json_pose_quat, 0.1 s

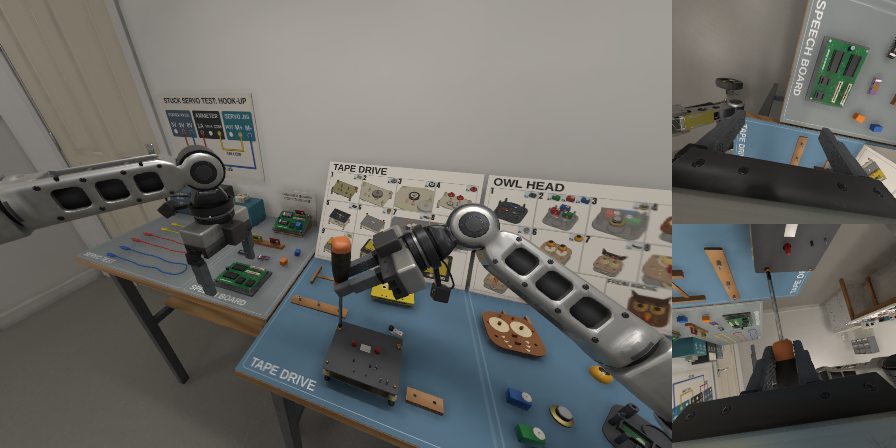R 397 105 167, -26 83 -50, -96 -29 1, 27. L 394 339 132, 0 0 -100, 100 -2 0, 102. Base. Camera 126 28 435, 83 27 -49, 31 -95 0
{"right": {"position": [0.397, 0.105, 0.167], "rotation": [0.294, -0.696, 0.518, 0.402], "gripper": 0.027}, "left": {"position": [0.394, 0.339, 0.132], "rotation": [0.001, 0.714, 0.701, 0.000], "gripper": 0.102}, "base": [0.000, 0.000, 0.000]}

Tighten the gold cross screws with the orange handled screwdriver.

{"right": {"position": [0.397, 0.105, 0.162], "gripper": 0.000}}
